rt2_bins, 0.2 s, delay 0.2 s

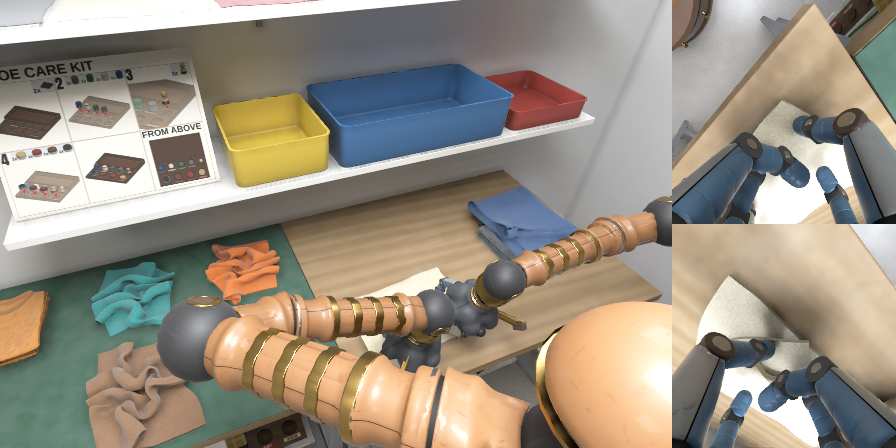R 565 -17 28, 37 0 -93, 0 100 0, 35, tips 0 -27 179, -21 0 142, 0 27 179, -72 0 179. L 509 161 27, 28 -1 -96, 0 100 -1, 35, tips 0 27 179, -21 0 142, 0 -28 179, -72 0 179. Base. Camera 19 506 920, 72 -27 -64, -35 -94 1

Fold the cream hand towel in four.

0 128 128 128 128 128 128 209 128 128 128 128 128 128 128 128 128 128 128 128 128 128 128 128 128 128 210 128 128 128 128 128 128 128 128 128 128 128 128 128 128 128
